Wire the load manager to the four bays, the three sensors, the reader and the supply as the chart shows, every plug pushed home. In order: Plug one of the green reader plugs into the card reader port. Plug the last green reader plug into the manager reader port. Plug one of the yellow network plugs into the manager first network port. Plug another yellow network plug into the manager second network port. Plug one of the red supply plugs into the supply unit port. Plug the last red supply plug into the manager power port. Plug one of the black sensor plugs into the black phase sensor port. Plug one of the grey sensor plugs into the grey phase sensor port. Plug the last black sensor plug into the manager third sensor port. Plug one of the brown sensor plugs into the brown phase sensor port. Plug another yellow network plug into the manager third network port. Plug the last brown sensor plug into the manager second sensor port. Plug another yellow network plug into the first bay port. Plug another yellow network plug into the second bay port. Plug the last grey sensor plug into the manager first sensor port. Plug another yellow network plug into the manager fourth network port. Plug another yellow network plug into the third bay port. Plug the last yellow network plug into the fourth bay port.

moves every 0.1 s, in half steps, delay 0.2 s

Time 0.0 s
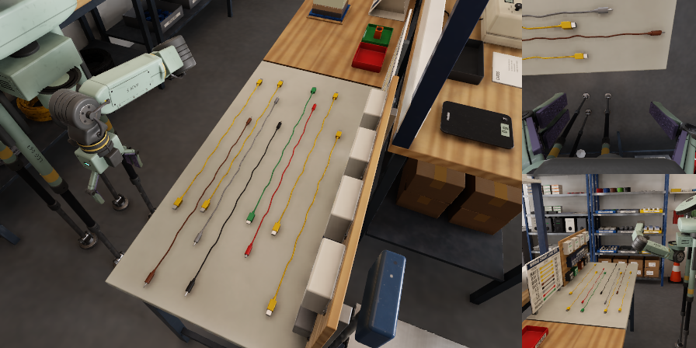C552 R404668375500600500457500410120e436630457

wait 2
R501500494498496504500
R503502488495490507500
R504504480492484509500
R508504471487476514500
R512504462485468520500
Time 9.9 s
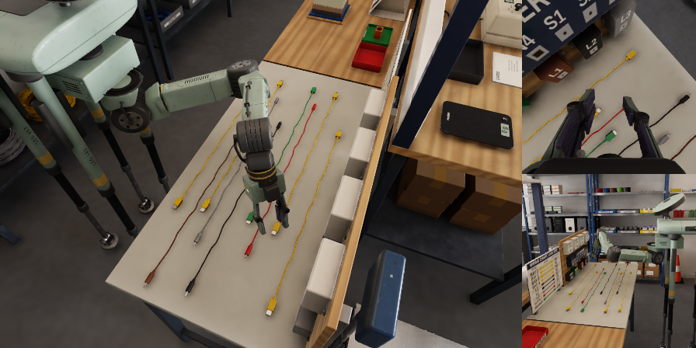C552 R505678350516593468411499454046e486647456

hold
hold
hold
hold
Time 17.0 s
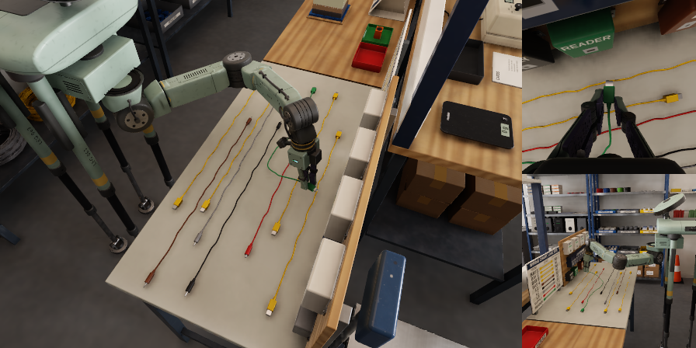C552 R534695394517598489445500416017e480656478

R533508490499482497500
R522508494499486497500
R515504495500492500500
R509502495500496500500
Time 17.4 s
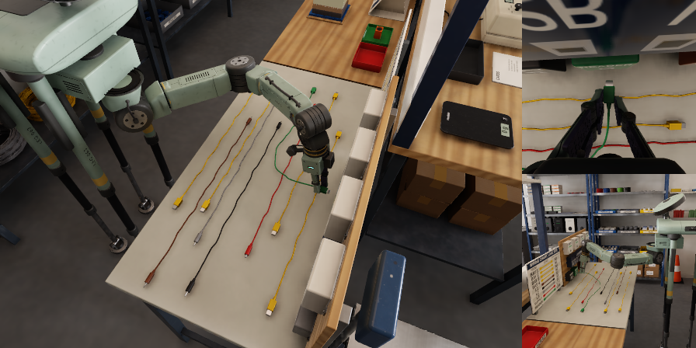C552 R541697393519598492458500409017e482656473

R506502496500496500500
hold
R503500499
hold
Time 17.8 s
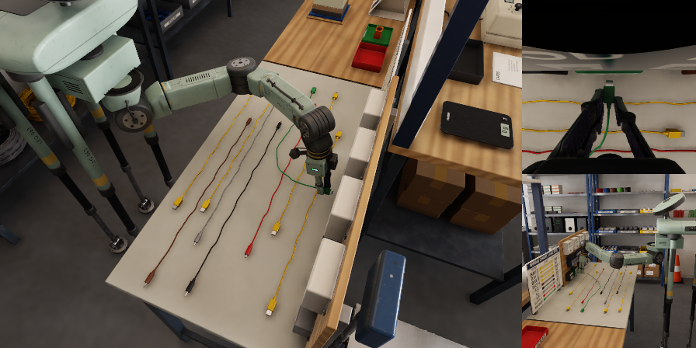C552 R543698392519598492461500408017e483656471

hold
R498500499
hold
hold
hold
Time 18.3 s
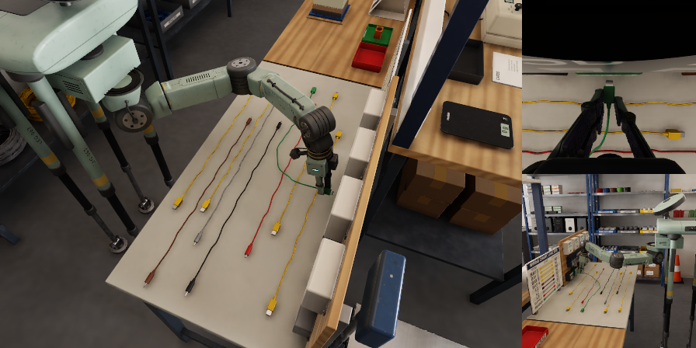C552 R543698392519598492461500408017e483656471

R505500498500498500500
R510502496500496500500
R514502493
R513500495
R513500495499500497500
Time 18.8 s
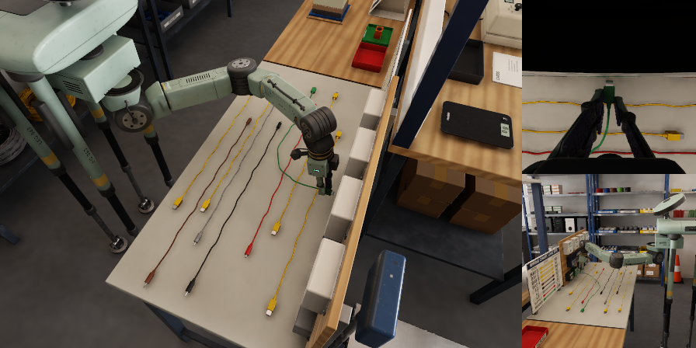C552 R544698391519598493463500407017e484656469

R516500494
R517500492
R518500493
R508500497e501494498
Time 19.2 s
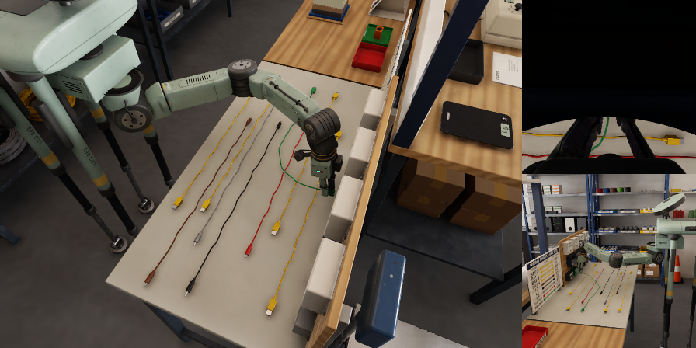C552 R546698391519598493463500407017e484656467

R500500500499500497500e496494509
R498500499
hold
hold
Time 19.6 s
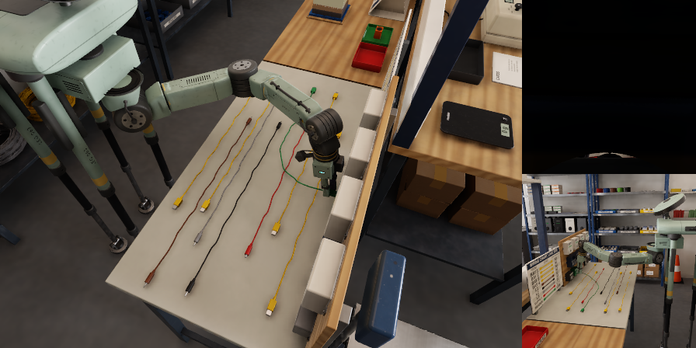C552 R547698390519598493463500407017e484655467

R500500500500500500512
hold
hold
hold
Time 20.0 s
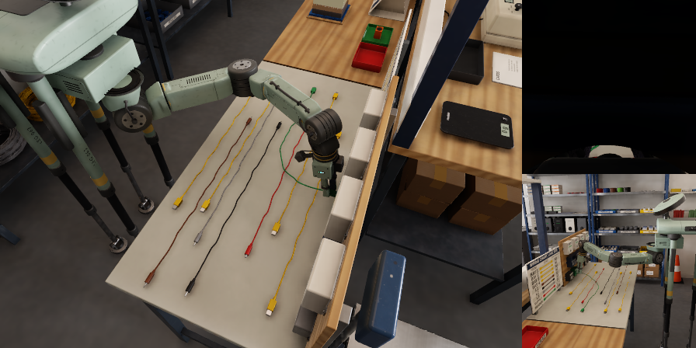C552 R547698390519598493463500407022e484655467

R491492505500496500500
R480478511500488500500
R471466522500480500500
R466462533499474502500
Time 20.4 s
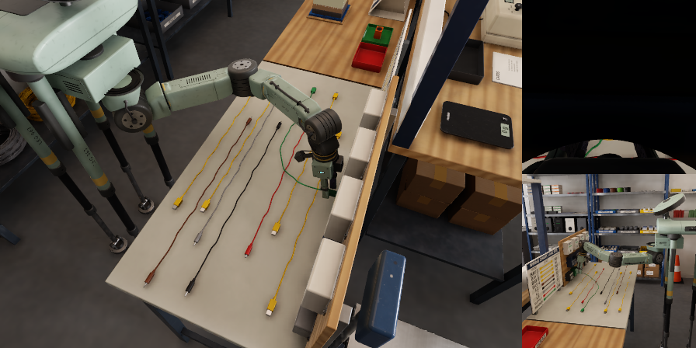C552 R546697391520598493465501406029e484654469

R471466553499472502500e482480542
R483474571500470500500e476480551
R495484583500472500517e472486555
R504494588499474502500
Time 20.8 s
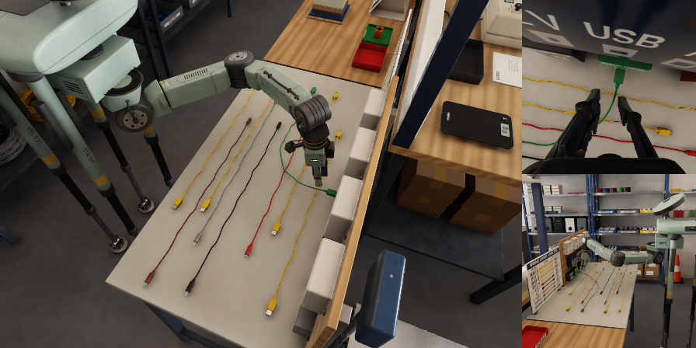C552 R539689400521598497484500401029e479650478

R508498593501476503500
R509500595502476501500
R510500593500476500500e468500549
R511500596500476500500e467498547
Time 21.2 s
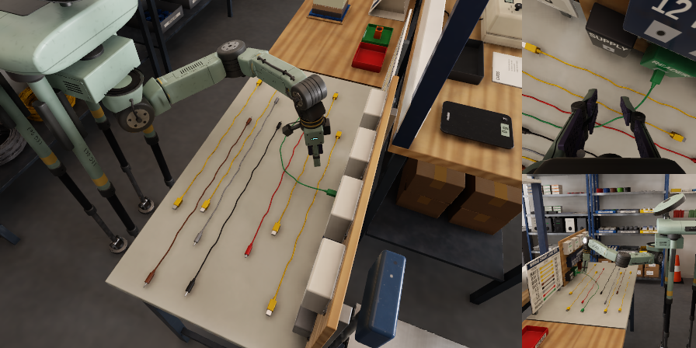C552 R540688419520598501503500400045e473651489

R511500596500476500500e469498541
R511500596500474500500e471502538
R511500598502474501500e469504537
R510500600502476501500e471502533
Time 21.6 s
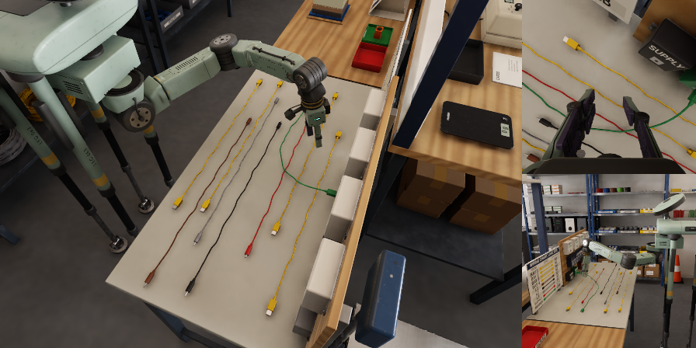C552 R542688440520598504521499402046e466651499

R510500600500476500500e469498532
R512500601500474500500e470498529
R511500602502474501500e475500524
R510500600502474501500e479498519
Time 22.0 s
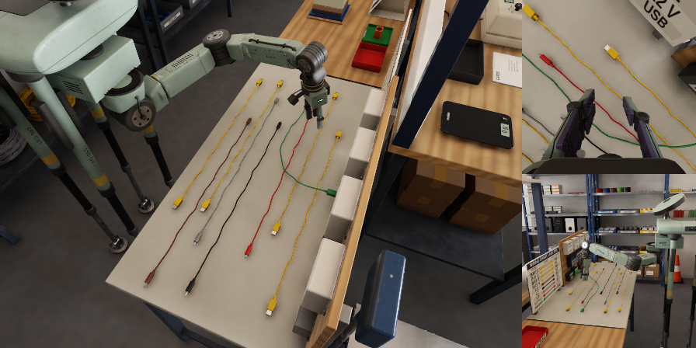C552 R545688461519598507539499408046e460651506

R511500602501474498500e479498519
R511500602501474498500e482500516
R511500602500474500500e486500512
R511500607502472501500e491498507
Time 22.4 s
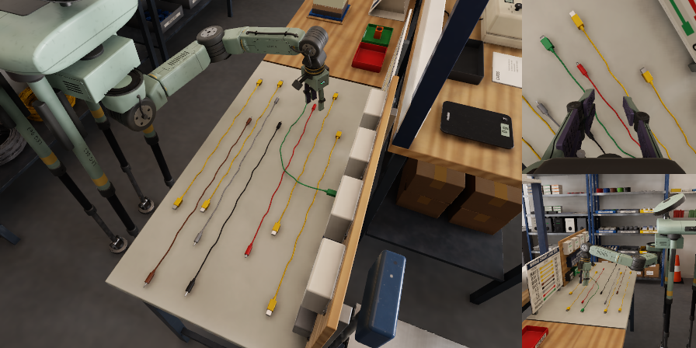C552 R547688483517598511556499417046e455651510

R512500605503472499500e497496503
R511500607501472498500e497494501
R510508600501470498500e503498497
R509524586502466501500e510506491
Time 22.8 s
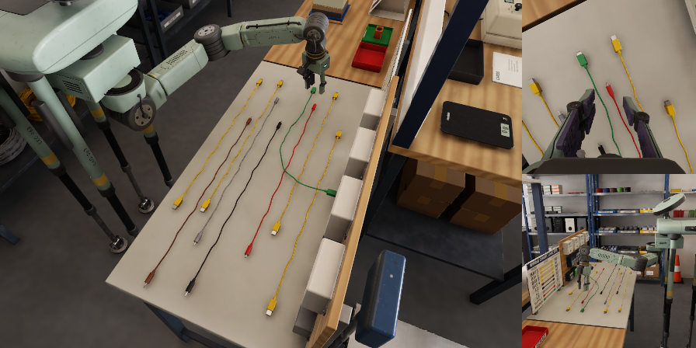C552 R549688506514598515572500430046e454650511

R506536561502466501500
R506542537503470499500
R504538517501476498500
R501528507501484498500
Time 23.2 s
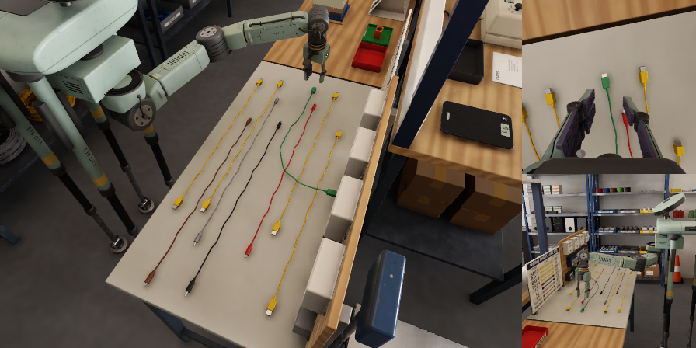C552 R551693523510598517587500450046e457653509

R501520503501488498500
R500514500500492500500
R500508500
R500506500502498501500
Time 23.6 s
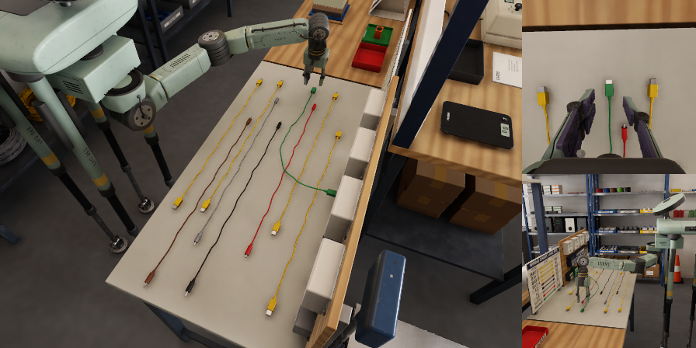C552 R551699524509598519592499461046e457655509

hold
hold
hold
hold
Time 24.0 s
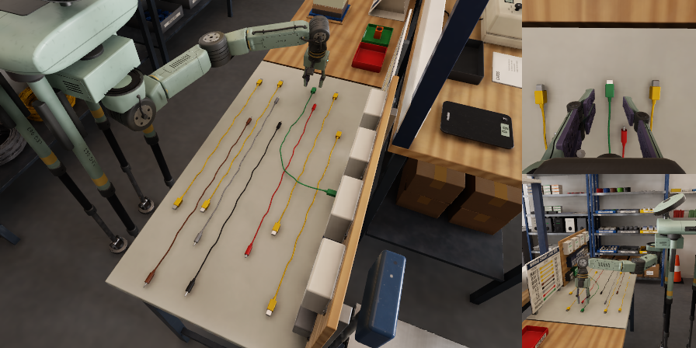C552 R551700524508598519592500462046e457656509

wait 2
R502520501498500499480
R502540501
R501544503
R500534500e498510504
R500522500
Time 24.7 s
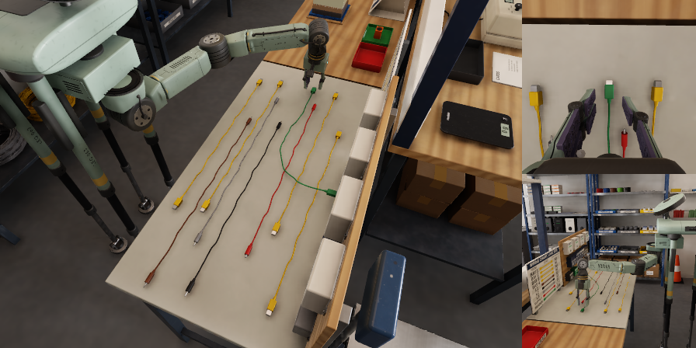C552 R551706524508598519592500462037e457659510

R500516500
R500512500
R500508500
hold
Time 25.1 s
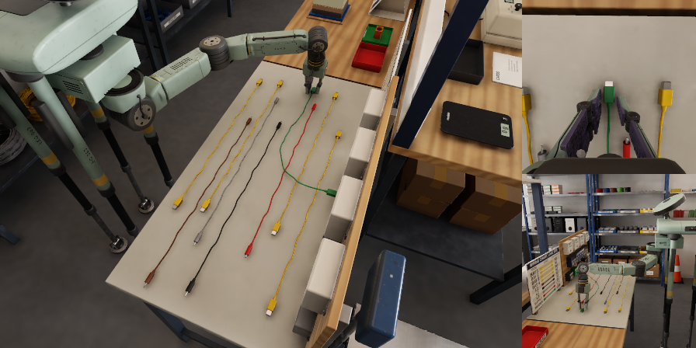C552 R551710524508598519592500462026e457660510

R500504500500500500474
hold
hold
hold
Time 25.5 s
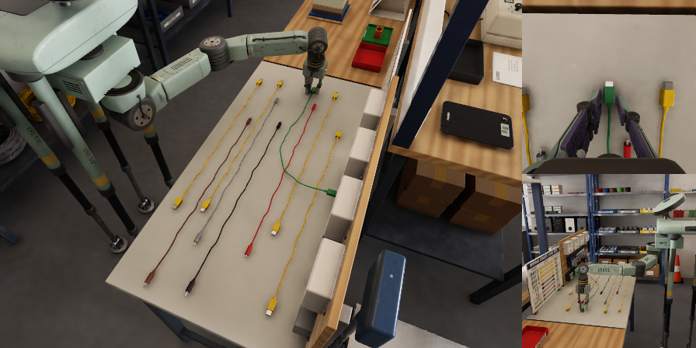C552 R551710524508598519592500462023e457661510

hold
hold
hold
hold
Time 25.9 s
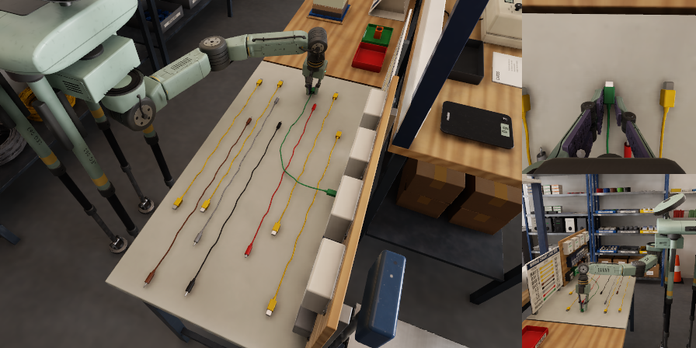C552 R551710525508598519592500462017e457661510

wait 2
R501478498500508500500
R503450499500518500500
R500418500500526500500
R500400496500534500500e497448497
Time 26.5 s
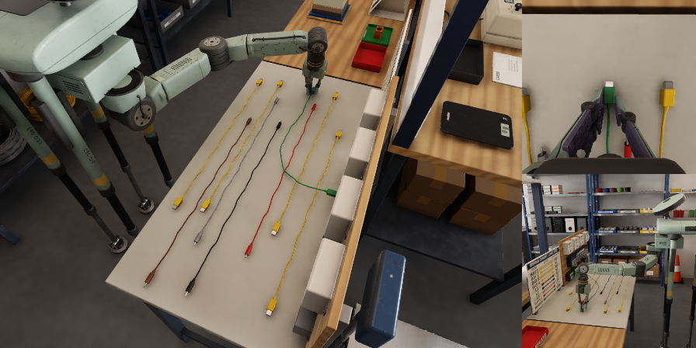C552 R551708524509598519591500458017e456659510

R497404477500536500500e494450498
R494416452500536500500e489460500
R487440423500534500500e487474505
R484466404500530500500e489486506
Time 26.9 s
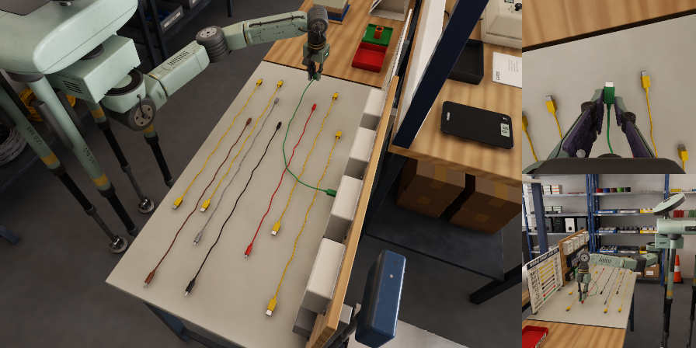C552 R551688521513598516578499437017e455649510

R483480393499528502500e495494502
R483486386499528502500e501496498
R483486386499528502500e508494492
R483486386497526501500e511496489
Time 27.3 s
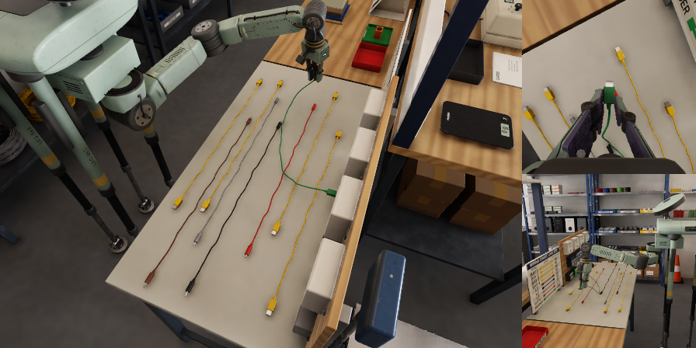C552 R548680500517598513562500421017e453646511

R482486390497524501500e514496487
R482488390499526502500e521494481
R483486386500528500500e525492476
R483486386498526499500e526494474
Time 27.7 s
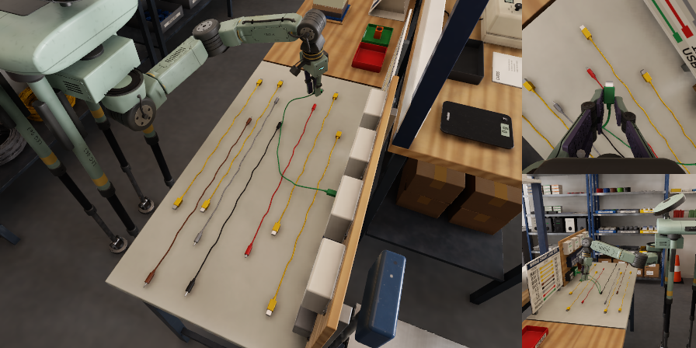C552 R544677476519598509545500411017e456645508

R483488391497526501500e523478471
R482486388499526502500e521464466
R482486390500526500500e525468461
R482486390498526499500e531484459
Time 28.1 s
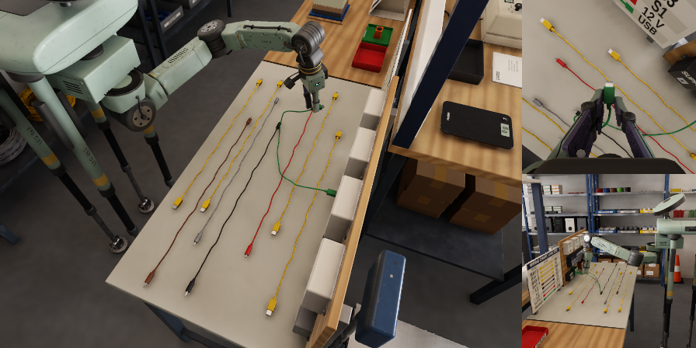C552 R540674452520598505526500403017e461640501

R484486389498526499500e535492454
R483486391500526500500e535490448
R483486391500526500500e535490443
R487486392498526499500e533490442
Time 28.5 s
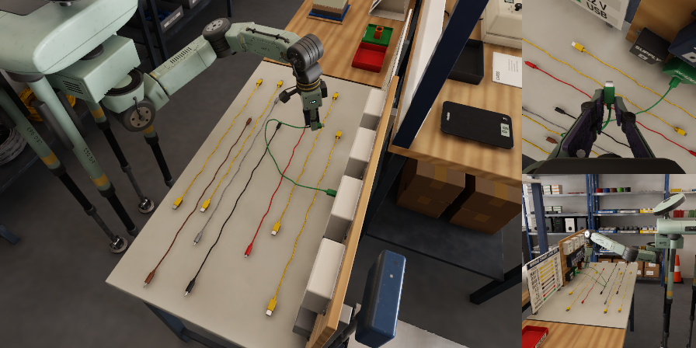C552 R536671428521598502507500400017e468637491

R499494400498532499500
R515502409500536500500
R533510433500532500500
R538514456498528499500
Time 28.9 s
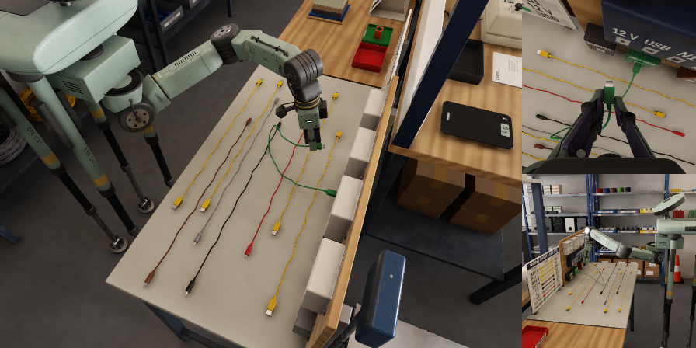C552 R535669405521598497485500401017e476636477

R534514475498522499500
R527510488498516499500
R518506494501510498500
R510504496501506498500
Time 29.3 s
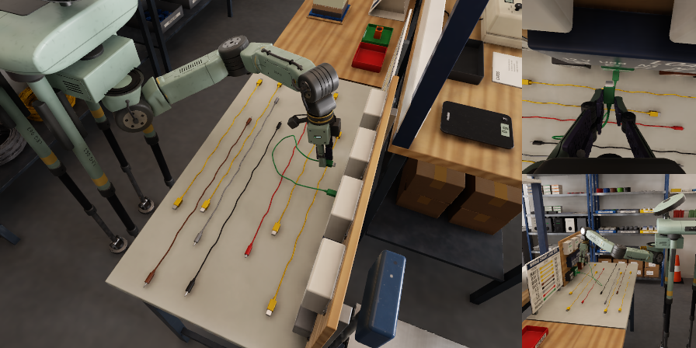C552 R542672397519598493466500406017e480640470

R506502496e499496497
R505502498500502500500e499496497
Re501500498
hold
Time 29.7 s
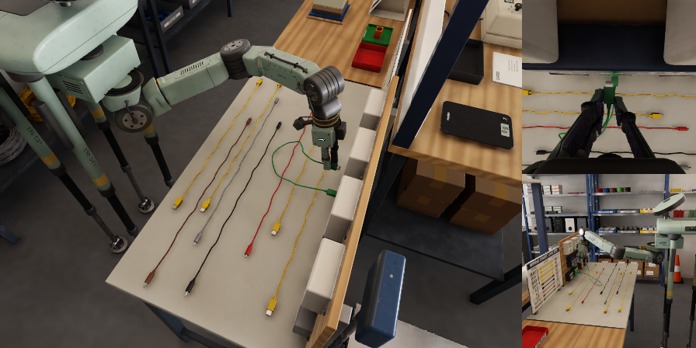C552 R544672396520598492462500407017e480639469

hold
hold
hold
R506502496
R511502494499498502500
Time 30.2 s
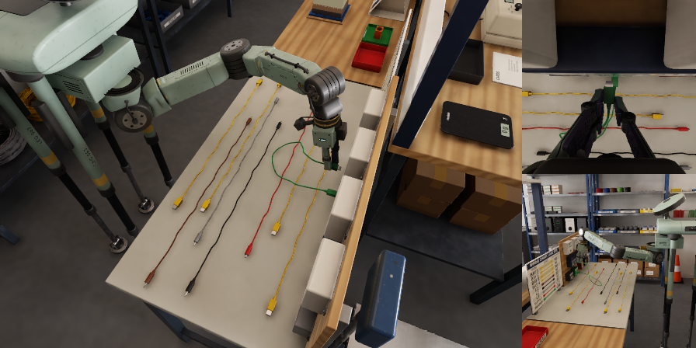C552 R545672396519598492462500408017e481640469

R514502493
R514502493498498499500
R513500495499500497500
R515500495500500496500
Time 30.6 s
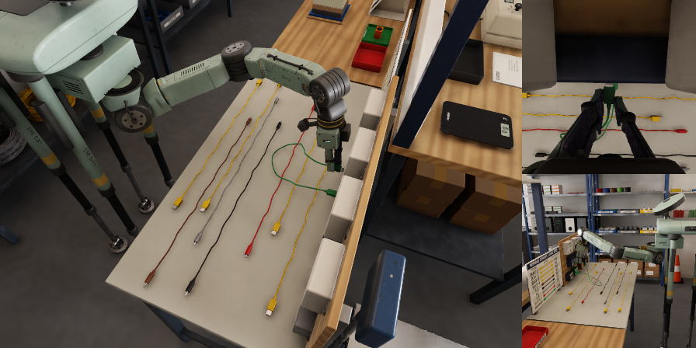C552 R547673394519598492463499407017e482640466

R518502493498500495500
R518502493
R508500497499500497500
R500500500501500498500
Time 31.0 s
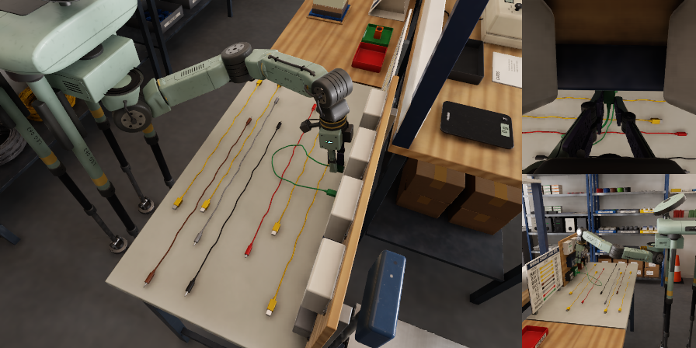C552 R549673394519598491463499407017e482641465

R499500502
hold
hold
hold
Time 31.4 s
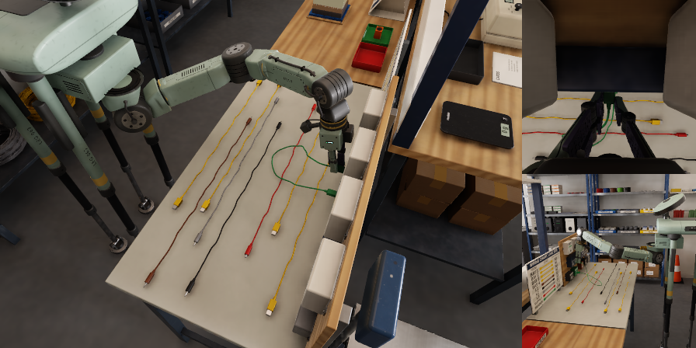C552 R549673394520598492463500407017e482640465

hold
R497500501
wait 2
R499500502499500502512
Re497492501
R499498502
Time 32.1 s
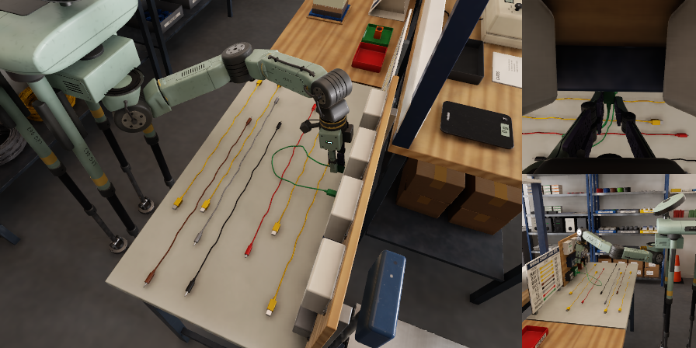C552 R549673394520598492463500407017e482641466

hold
hold
hold
R493494501500504500500
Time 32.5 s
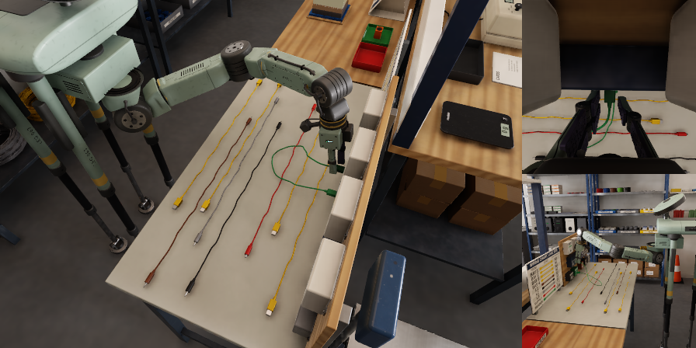C552 R548673394519598491463499407029e481639466

R480480507500512500500
R467470510500520500500
R460468507500528500500
R459474500500532500500
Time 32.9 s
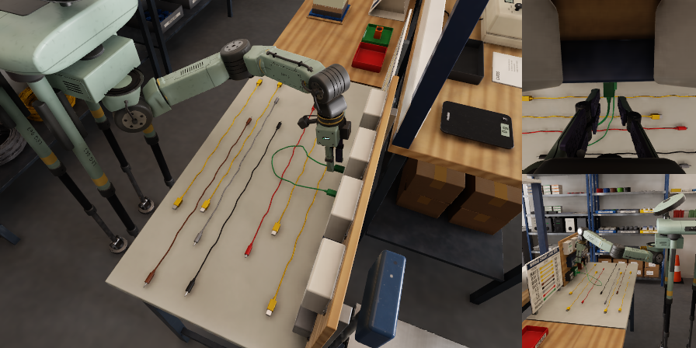C552 R545669395519598490455499411029e480638469

R461482494500532500500
R465492490502532501517
R467502481502534501500e498500504
R468510473499534502500e503506499
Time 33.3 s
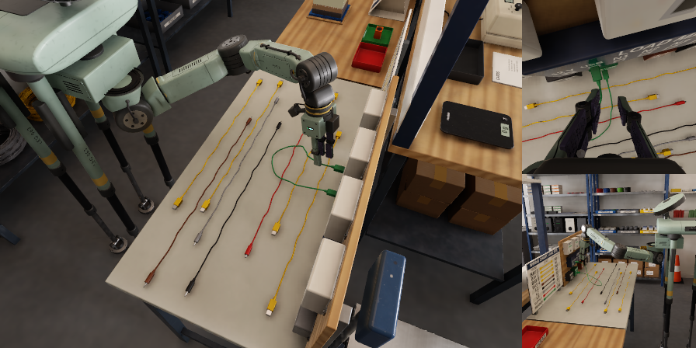C552 R536665394517598486436500423030e479639472

R471514472499534502500
R468520469500536500500
R468524469500536500500
R468526469500536500500
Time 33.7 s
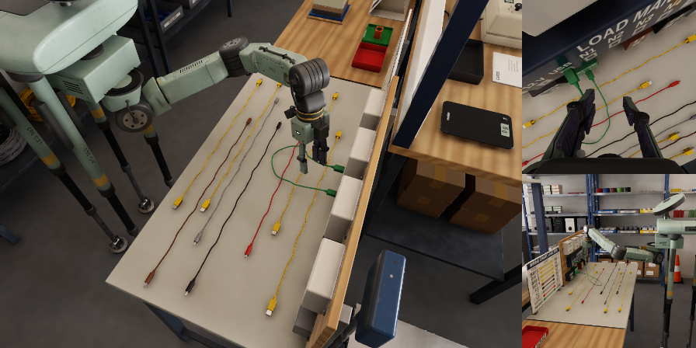C552 R529668388512598482418500443046e480641472

R468530469500538500500
R468534469500538500500e508522492
R468538469499538502500e508524491
R468540469499538502500e509526489
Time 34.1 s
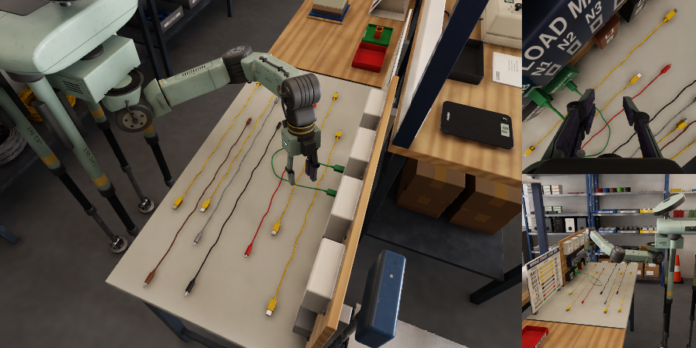C552 R522674382507598480405500468046e482646470

R468540469500536500500
R469540471500536500500
R471542472500538500500
R475544476500538500500
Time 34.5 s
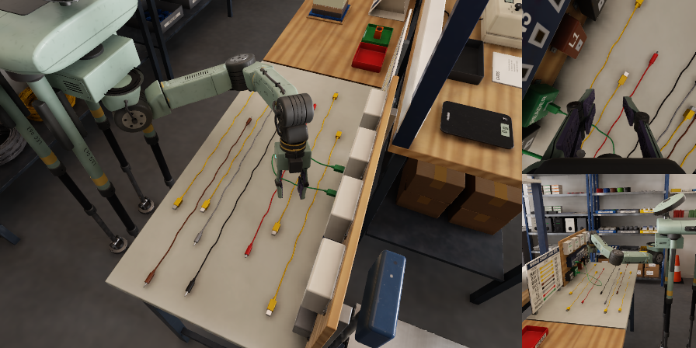C552 R515683375501598479400500495046e484652468

R478548480500538500500e506524485
R481546483500536500500
R488542488500532500500
R492536494500526500500
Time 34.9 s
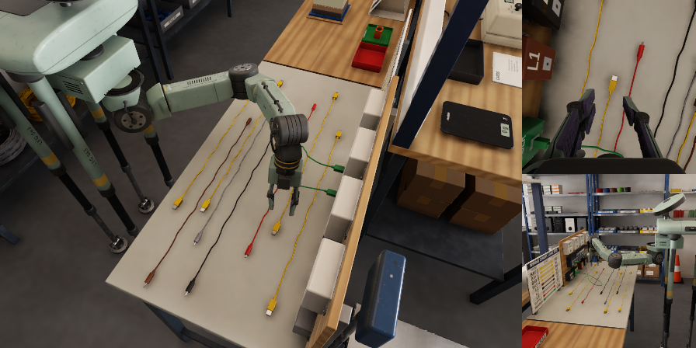C552 R511693371495598479403500523046e485658465

R496526498500518500500
R498518499500512500500
R500512500500508500500
R500508500
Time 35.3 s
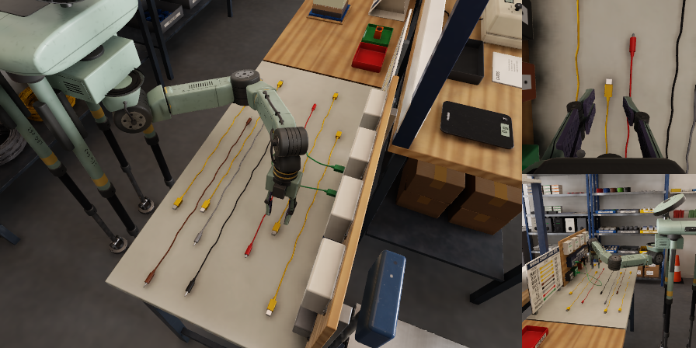C552 R509699370492598480407500538046e485662464

R500504500500502500500
hold
hold
hold
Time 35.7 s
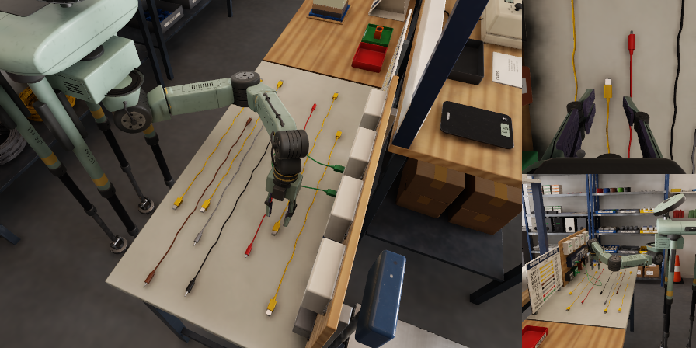C552 R509700370492598481408500539046e486663464

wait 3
R503522499500502500479
R503542499
R503544499e499518502
R500536500e499512502
R500524500
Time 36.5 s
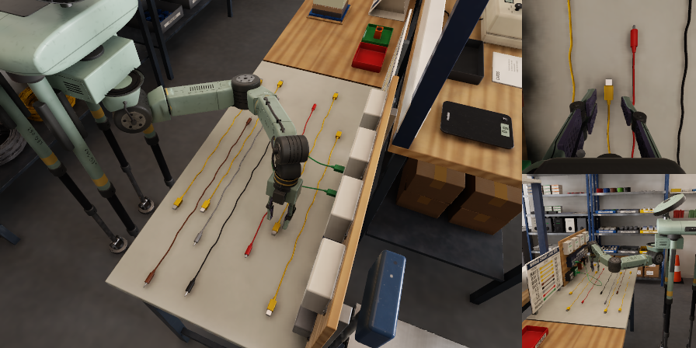C552 R510706369491598481409500540032e485667464

R500518500
R502510501
R500506500
hold
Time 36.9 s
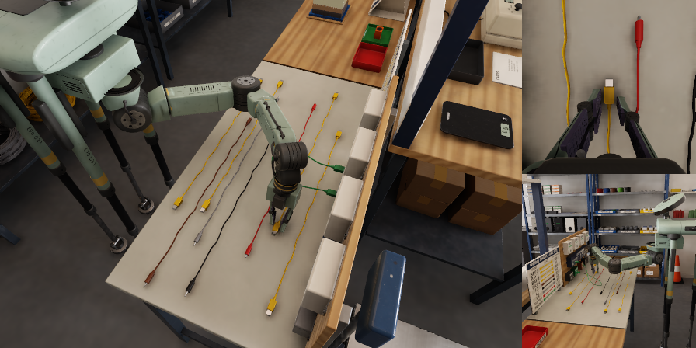C552 R510710369491598481408500540025e485668464

hold
R500504500500500500475
hold
hold
hold
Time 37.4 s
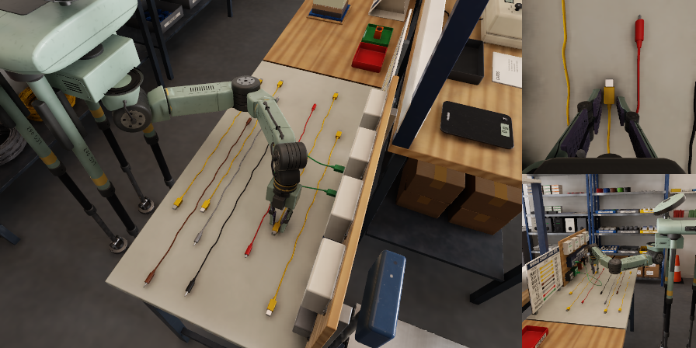C552 R510710369492598480409501540021e485669465

hold
hold
hold
hold
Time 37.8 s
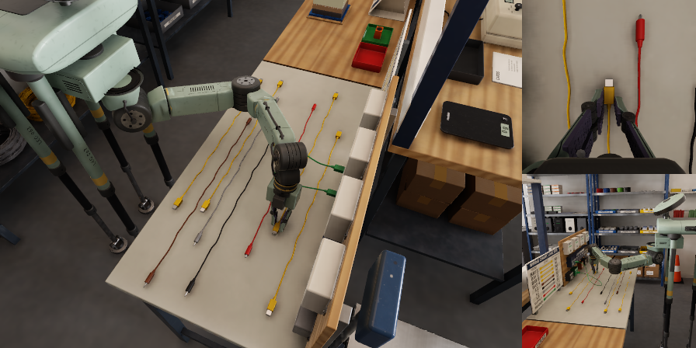C552 R510710369492598480408501540016e485669465

R499486502502492501500
R501466503502484501500
R504450506500474500500
R507446509500468500500
